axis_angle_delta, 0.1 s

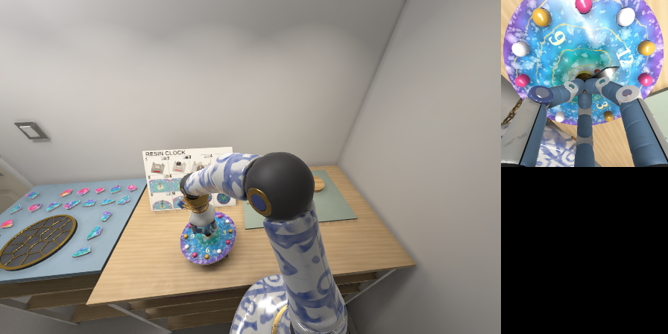R 385 274 102, 1 0 -100, 52 -85 0, 0, tips 0 -8 146, 7 4 145, -6 4 145. Base. Camera 23 141 705, 77 -8 -64, -10 -99 0

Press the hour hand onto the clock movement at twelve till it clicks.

position: 0.0 0.0 -0.4; rotation: -0.51 0.86 0.00 0.4; thumb: 0.0 0.4 -0.2; index: -0.4 -0.2 -0.1; middle: 0.4 -0.3 -0.1
base: 0.0 0.0 0.0
